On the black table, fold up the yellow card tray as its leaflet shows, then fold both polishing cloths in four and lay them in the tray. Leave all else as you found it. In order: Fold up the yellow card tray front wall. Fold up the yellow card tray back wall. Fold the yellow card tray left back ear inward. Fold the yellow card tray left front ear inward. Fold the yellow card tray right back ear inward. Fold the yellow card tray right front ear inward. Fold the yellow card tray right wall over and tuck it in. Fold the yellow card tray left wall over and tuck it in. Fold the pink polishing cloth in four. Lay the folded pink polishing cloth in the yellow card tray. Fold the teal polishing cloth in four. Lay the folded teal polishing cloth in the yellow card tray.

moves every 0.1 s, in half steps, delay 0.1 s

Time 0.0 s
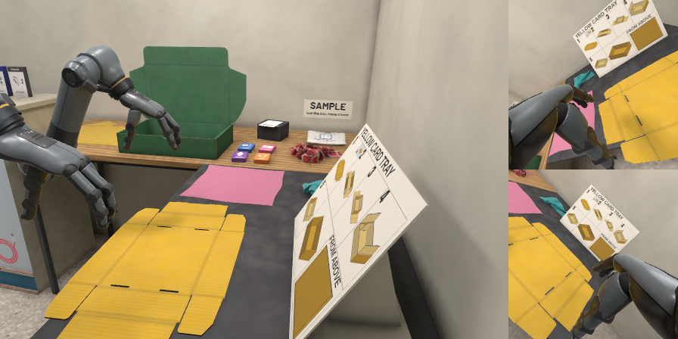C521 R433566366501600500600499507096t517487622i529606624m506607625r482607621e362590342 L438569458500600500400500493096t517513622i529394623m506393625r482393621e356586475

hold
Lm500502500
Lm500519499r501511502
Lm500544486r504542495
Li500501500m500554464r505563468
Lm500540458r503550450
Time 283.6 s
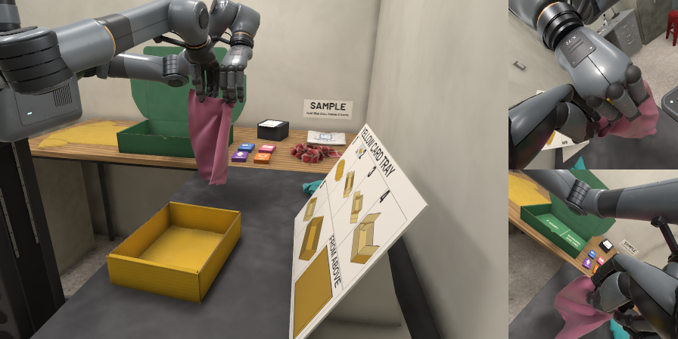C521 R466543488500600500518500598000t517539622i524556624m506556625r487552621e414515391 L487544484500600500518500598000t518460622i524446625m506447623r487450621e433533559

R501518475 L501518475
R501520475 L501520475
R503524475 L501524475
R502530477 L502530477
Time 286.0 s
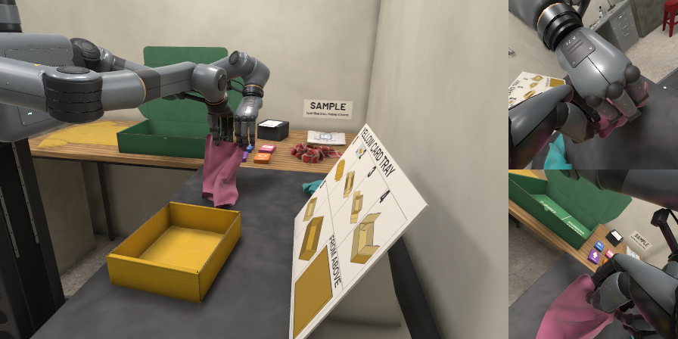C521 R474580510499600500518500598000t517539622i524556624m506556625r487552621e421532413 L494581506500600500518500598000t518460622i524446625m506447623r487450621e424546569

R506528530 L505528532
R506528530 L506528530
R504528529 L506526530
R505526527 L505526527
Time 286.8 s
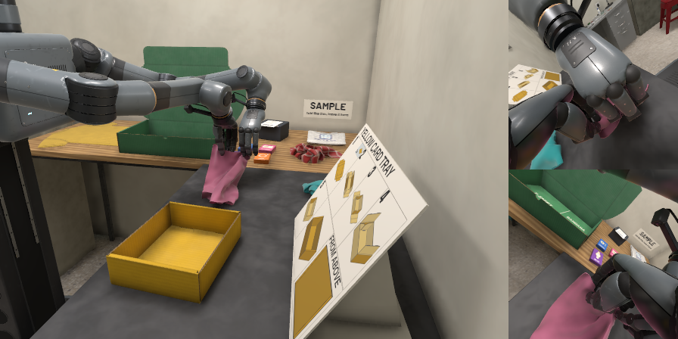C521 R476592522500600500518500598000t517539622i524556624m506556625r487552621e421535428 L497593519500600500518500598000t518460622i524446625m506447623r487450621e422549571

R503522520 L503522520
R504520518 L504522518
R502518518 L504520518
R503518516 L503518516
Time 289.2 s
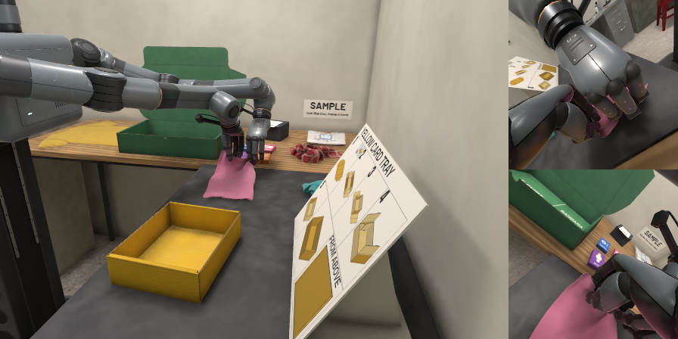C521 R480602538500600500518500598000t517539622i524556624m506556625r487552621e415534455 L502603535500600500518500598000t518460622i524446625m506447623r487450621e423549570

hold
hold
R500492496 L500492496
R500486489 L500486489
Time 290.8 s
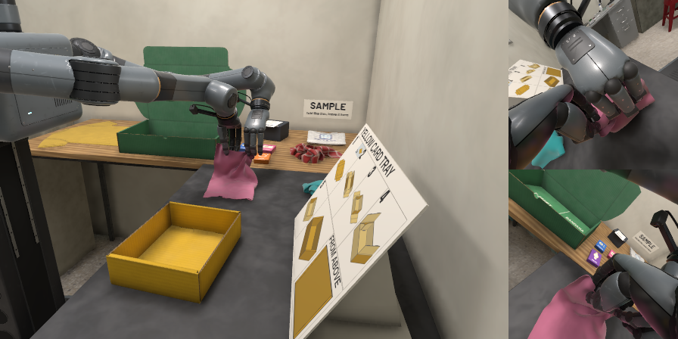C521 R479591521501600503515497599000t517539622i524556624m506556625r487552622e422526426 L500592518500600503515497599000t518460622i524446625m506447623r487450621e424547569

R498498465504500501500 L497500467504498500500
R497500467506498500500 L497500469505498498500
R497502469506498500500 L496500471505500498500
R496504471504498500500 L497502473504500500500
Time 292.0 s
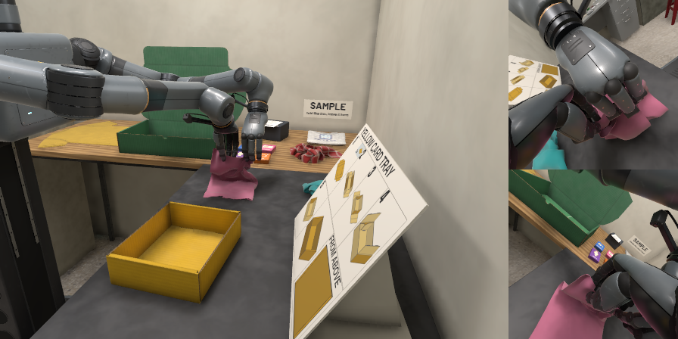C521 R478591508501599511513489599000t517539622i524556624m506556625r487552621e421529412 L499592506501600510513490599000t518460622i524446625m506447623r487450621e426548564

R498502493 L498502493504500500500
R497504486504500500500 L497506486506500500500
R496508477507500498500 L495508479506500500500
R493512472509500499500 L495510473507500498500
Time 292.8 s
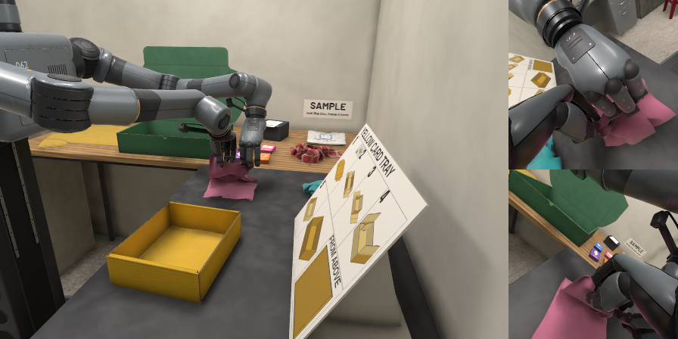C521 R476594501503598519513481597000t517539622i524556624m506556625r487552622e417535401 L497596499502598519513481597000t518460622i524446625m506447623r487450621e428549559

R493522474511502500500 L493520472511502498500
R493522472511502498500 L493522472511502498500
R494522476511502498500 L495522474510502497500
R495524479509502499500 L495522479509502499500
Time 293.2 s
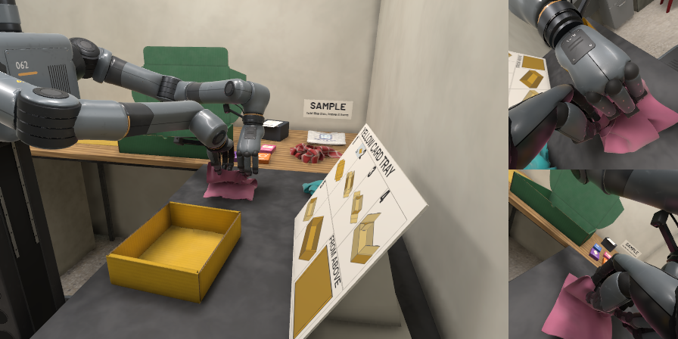C521 R475599495504596527513473595000t517539622i524556624m506556625r487552622e413541395 L496600493504596527514472595000t518460622i524446625m506447623r487450621e430550554

R496524483509502499500 L496522483509502499500
R497524486506500500500e490518492 L497522486507500498500
R498522489504500500500 L497520490505500498500
R498518493504500500500 L498516493
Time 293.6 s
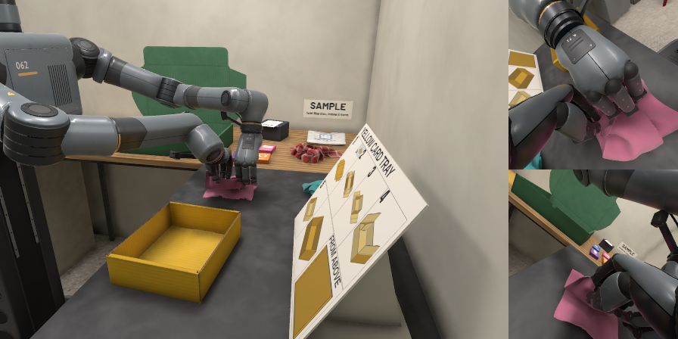C521 R474603492505595532514468594000t517539622i524556624m506556625r487552622e410545393 L495604490505594532514467593000t518460622i524446625m506447623r487450621e430550551

L499510497502500501500
R498502499
L500500500
hold
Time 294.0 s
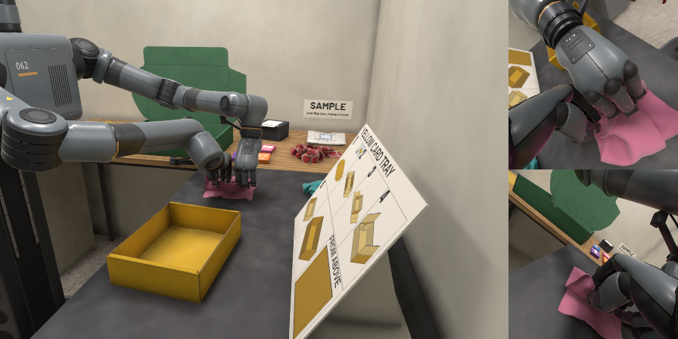C521 R474606491505594534514466593000t517539622i524556624m506556625r487552622e409547393 L495607489505594534514466593000t518460622i524446625m506447623r487450621e430551550

hold
Rt501505499i500497499m500499499r500502500 Lt500495498i500505498m500498500r500498500
Rt500496500i500505500m500506499r499507500 Lt500504500i500496500m500491501r499493500
Rt500487502i501512501m500511500r499511500 Lt499514501i501487500m500488501r498482500
Rt500484501i501513500m500512500r499515500 Lt499516501i501486500m500487501r498481500
Rm500509501r499510499 Li501488500m500490501
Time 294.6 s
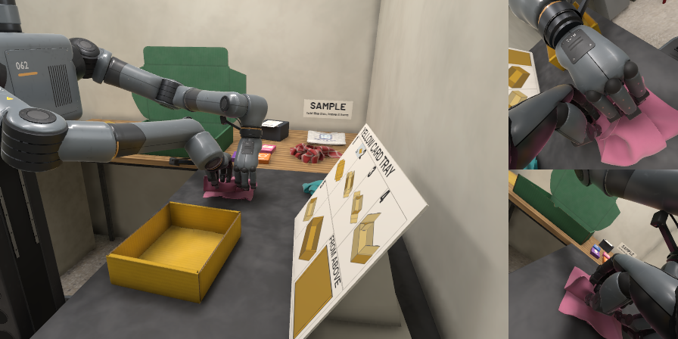C521 R474606491505594534514466593021t517529624i525566625m506566624r486564622e409547393 L495607489505594534514466593020t517471623i525435624m506435624r486435621e430551550

Ri500504500m500505500r499507499
hold
hold
hold
hold
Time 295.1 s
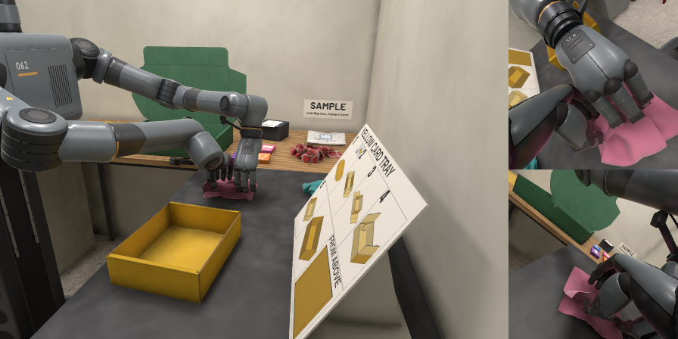C521 R474606491505594534514466593031t517523623i526570625m506571624r485570621e409547393 L495607489505594534514466593031t516477623i526429624m506429625r485429621e430551550

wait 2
R499502497 L500502496
R497504490498500499500 L498504489498500499500
R496506483 L496504482
R495506479497500501500 L495504479497500501500
R496504477496500500500 L496504477496500500500
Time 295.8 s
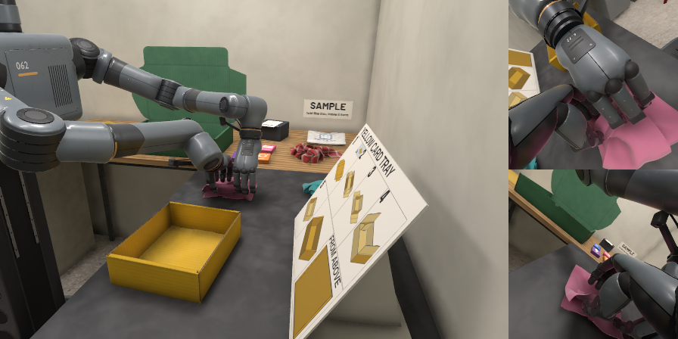C521 R473607489505594533514467593031t517523623i526570625m506571624r485570621e408547391 L495608487505594533514467593031t516477623i526429624m506429625r485429621e431552548

R497502475496500500500 L496504477496500500500
R495500473496500500500 L495502474496500500500
R494500470493500502500 L494500470493500502500
R495498468493500502500 L495498468491500501500
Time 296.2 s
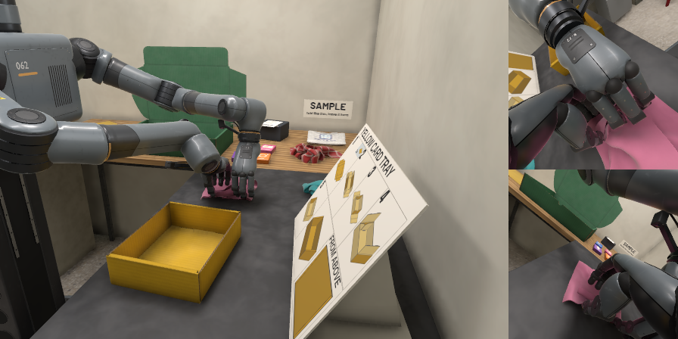C521 R472607483505595530514470594031t517523623i526570625m506571624r485570621e407545387 L494608481504595530514470594031t516477623i526429624m506429625r485429621e431553546

R495496468493500502500e496478482 L495496468491500501500e504498491
R495494468491500501500 L494494470493500502500
R495490473491500501500 L495490473493500502500
R495484474493500502500 L497486473491500501500
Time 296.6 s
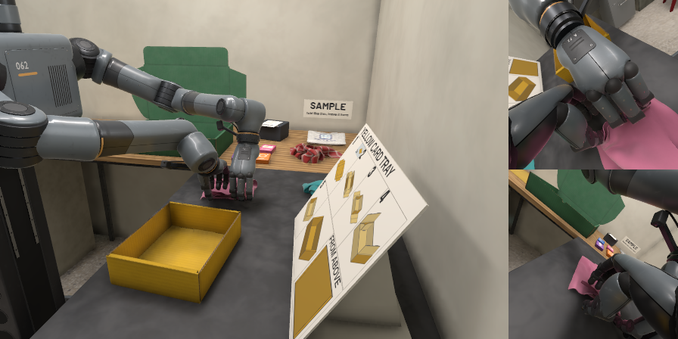C521 R471606476504597524514476596031t517523623i526570625m506571624r485570621e406541383 L492607474503597524515476596031t516477623i526429624m506429625r485429621e431552543

R495476474493500502500 L501476475492500499500
R493470480493500502500 L502472477494500500500
R491468484493500502500 L505468481493500502500
R492470488491500501500 L506470485491500501500
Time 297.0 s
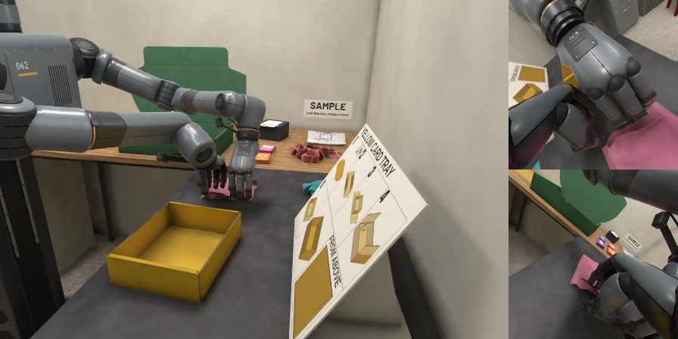C521 R470601471503598519515481597031t517523623i526570625m506571624r485570621e404536380 L493603469503598519515481597031t516477623i526429624m506429625r485429621e432551541

R492470493491500501500 L506470489491500501500
R494472493493500502500 L507472494493500502500
R494472493493500502500 L507472494493500502500
R493472495493500502500 L507474494493500502500
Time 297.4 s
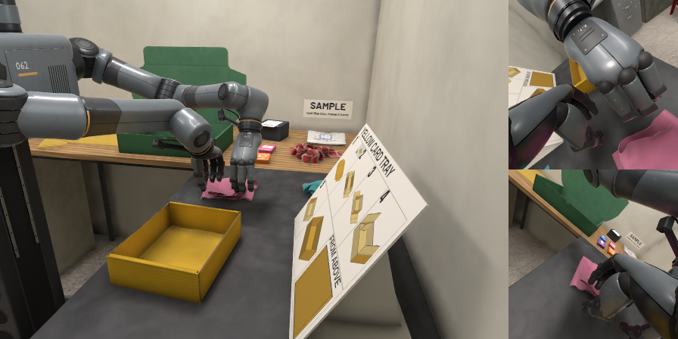C521 R468595469502599513515487598031t517523623i526570625m506571624r485570621e404531378 L494596466502599513515487598031t516477623i526429624m506429625r485429621e433549540

R494474498493500502500 L507474494493500502500
R496476500495500502500e506474502 L506476496494500500500
R496480500495500502500e504480501 L504480500496500500500
R496486500e502490501 L504486501496500500500
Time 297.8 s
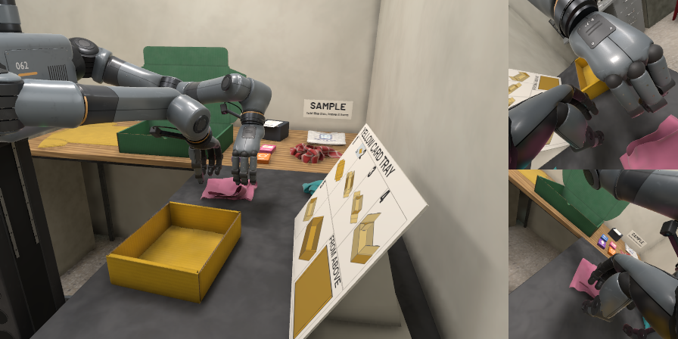C521 R467590468501600508515492598031t517523623i526570625m506571624r485570621e405526378 L495591465501600508515492599031t516477623i526429624m506429625r485429621e434548540

R497494501 L502494501
R500498500
L500500500
Rt500499500i500501500m500501500r500501500
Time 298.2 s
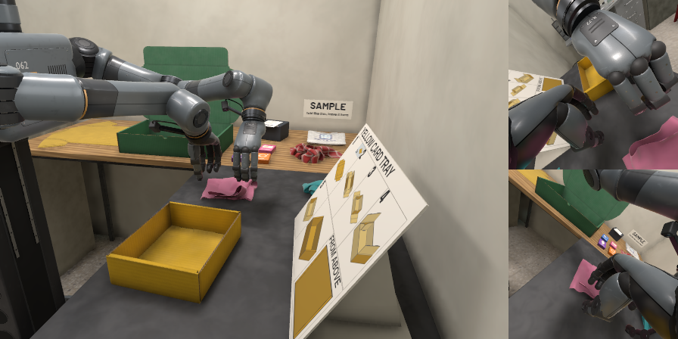C521 R467589468501600507515493599031t517523623i526570625m506571624r485570621e405526378 L496590465501600507515493599031t516477623i526429624m506429625r485429621e434548540

Rt500495500i500505500m500505500r500506500 L511490511500496500500
L527476525498490499500
L539464538496486500500
L541462543496486500500
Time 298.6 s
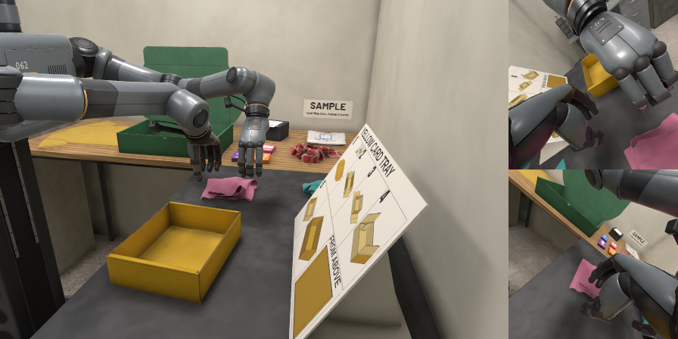C521 R467589468501600507515493599040t517519623i526575625m506576624r485576621e405526378 L501585470500600505509495599031t516477623i526429624m506429625r485429621e434545542

R505500510498500499500 L540466547496486500500
R512500526 L537468548496484500500
R516500538496500500500 L537470550496484500500
R517500541496502500500 L536474552496484500500
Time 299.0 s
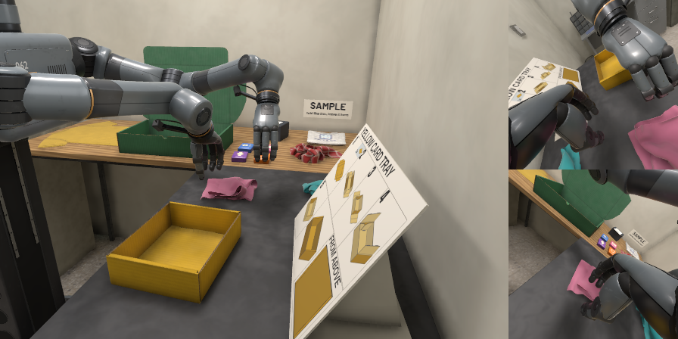C521 R469589473501600506515494599041t517518623i526575625m506576624r485576621e408526382 L509578480499600502498498600031t516477623i526429624m506429625r485429621e435542545

R517500541 L532480552496484499500
R518500539498502499500 L529484554498482499500
R517502541496502500500 L528486556500482500500
R517502541496502500500e524496543 L528486557500482500500
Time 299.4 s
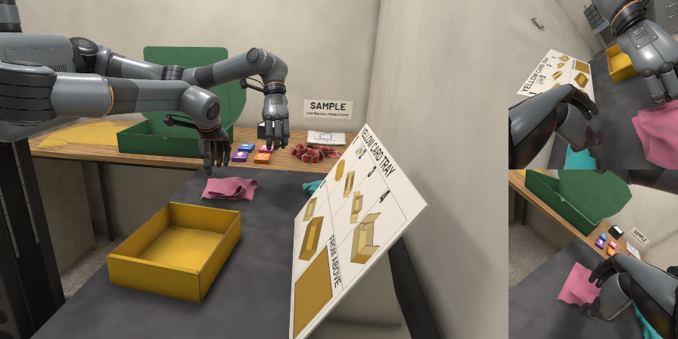C521 R472589481500600503517497599041t517518623i526575625m506576624r485576621e413526390 L516575491499600500485500599031t516477623i526429624m506429625r485429621e435540549

R518502539496502499500e521492540 L528486557500480500500
R517502541496502499500 L524488560500480500500e496488526
R515504540 L524488560501482498500e496486526
R516504538497500501500 L524490562501482498500
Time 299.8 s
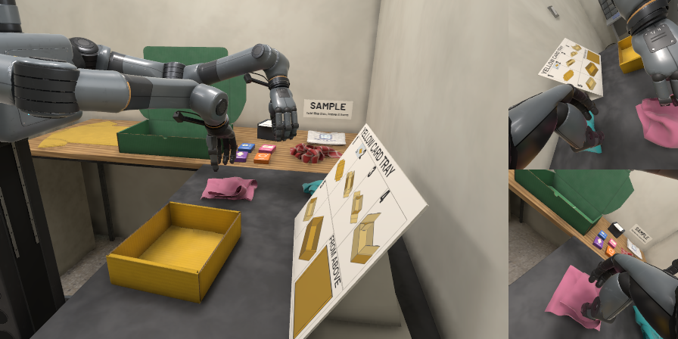C521 R476590490500600500518500598041t517518623i526575625m506576624r485576621e418526399 L522572504500600500471500596031t516477623i526429624m506429625r485429621e434537554

R516506536496500500500 L522492562500482500500
R514508535 L520492561500482500500
R513512535496500499500 L518492560500482500500
R513516533496500500500 L516492559500482500500
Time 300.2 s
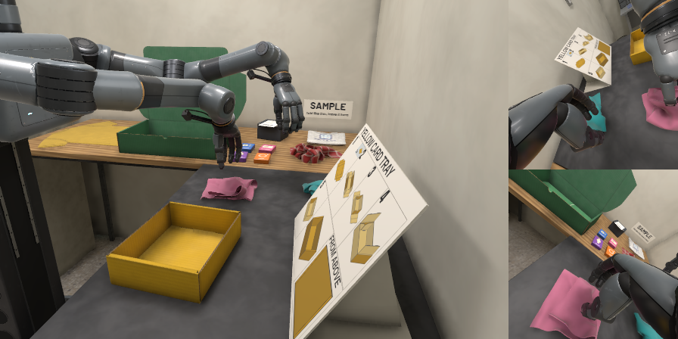C521 R479591497499600498518502598041t517518623i526575625m506576624r485576621e420527406 L526571516500600500460500592031t516477623i526429624m506429625r485429621e433536557

R511516532496500500500 L514492559500484500500
R510518530496500500500 L514494559502484501500
R511518528 L513496556502484501500
R510518525496500499500 L511496555501484498500
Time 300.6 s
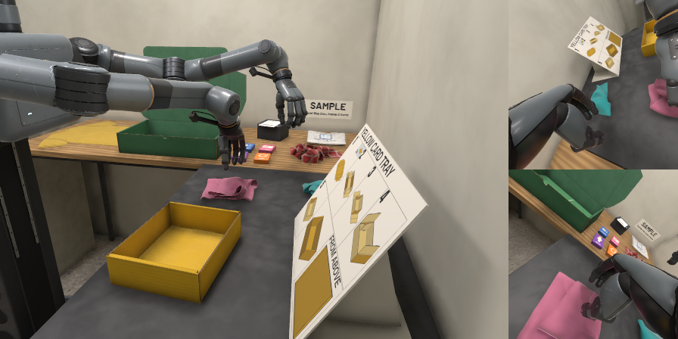C521 R482596504498600494518506598041t517518623i526575625m506576624r485576621e422529418 L529569530499600500447500585031t516477623i526429624m506429625r485429621e432534561

R509516522 L507496554501486498500
R507514522498500499500 L507498550500488500500
R505510515 L508498548500488500500
R502506507 L505498544500488500500
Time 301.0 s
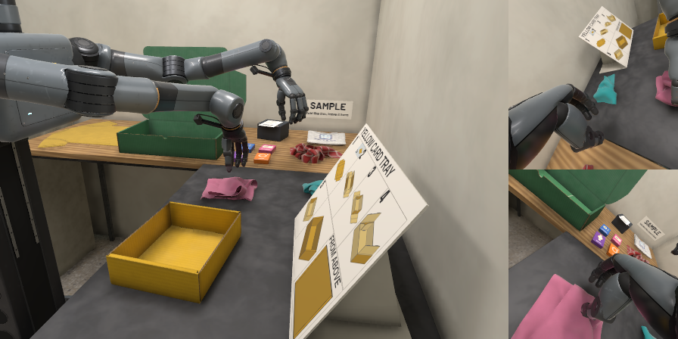C521 R484599508498600493518507598041t517518623i526575625m506576624r485576621e422531425 L531569541500600500439500579031t516477623i526429624m506429625r485429621e431533564

L503500531
L501500513
hold
R501500498
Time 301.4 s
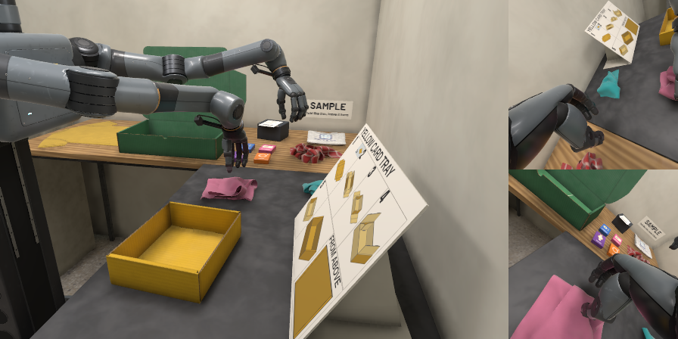C521 R484599508499600493518507598041t517518623i526575625m506576624r485576621e422531426 L532569545500600500437500578031t516477623i526429624m506429625r485429621e431532565

hold
hold
R500510500
R502524501
R503530499e498508512
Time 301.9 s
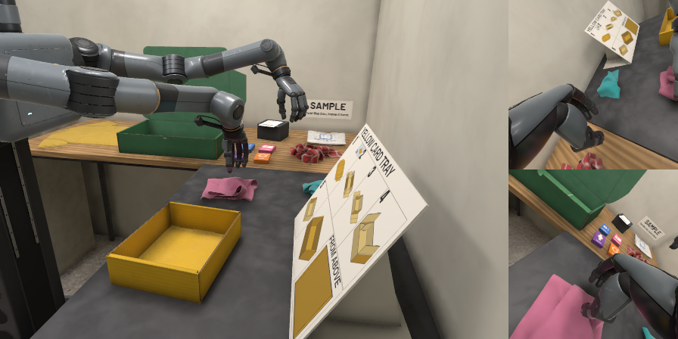C521 R484601508499600493518507598041t517518623i526575625m506576624r485576621e421533426 L532569545500600500437500578031t516477623i526429624m506429625r485429621e431532565

R501530498
R501528498498500499500
R500526500
R500522500
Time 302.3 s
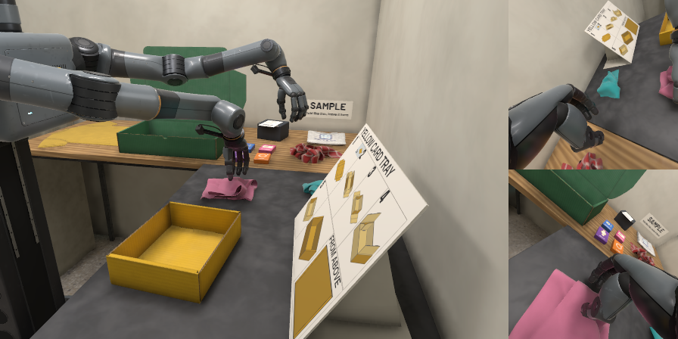C521 R484607508499600492518508598041t517518623i526575625m506576624r485576621e421535429 L532569545500600500437500578031t516477623i526429624m506429625r485429621e431532565

R501518498
R501516498
R500512500
R499508502
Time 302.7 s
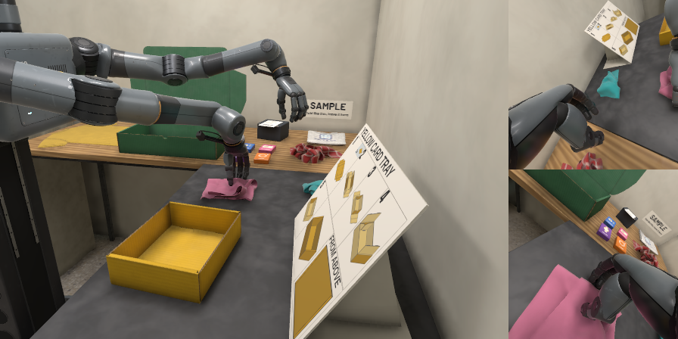C521 R485611508499600492518508598041t517518623i526575625m506576624r485576621e420537430 L532569545500600500437500578031t516477623i526429624m506429625r485429621e431532565

R500504500
R501502498
hold
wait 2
R500502500503500499500t500499501
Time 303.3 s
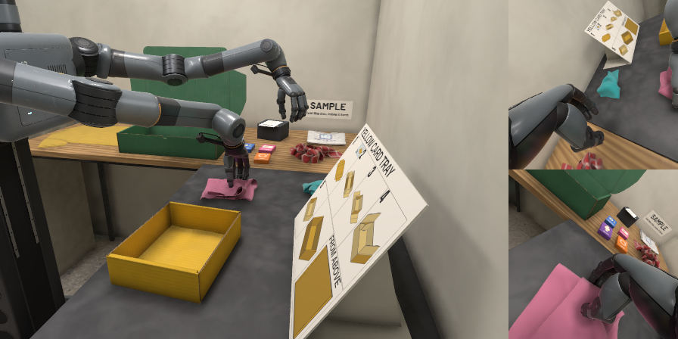C521 R485612508499600492518508598041t517518623i526576625m506576624r485576621e420537431 L532569545500600500437500578031t516477623i526429624m506429625r485429621e431532565

R500504500504500500500
R499504497504500500500i500501500
R499504497504502500500
hold
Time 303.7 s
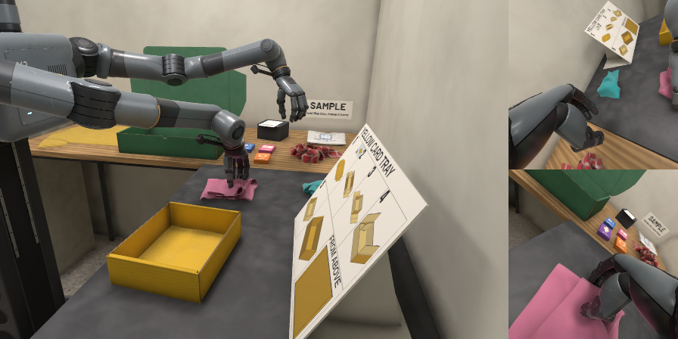C521 R485612508499600496518504598041t517518624i526576624m506576624r485576621e420538428 L531569545500600500437500578031t516477623i526429624m506429625r485429621e431532565

hold
hold
R499504497t500506499i500496500m500495500r500496500
R500504496
R500504494i500496500m500495500r500496500
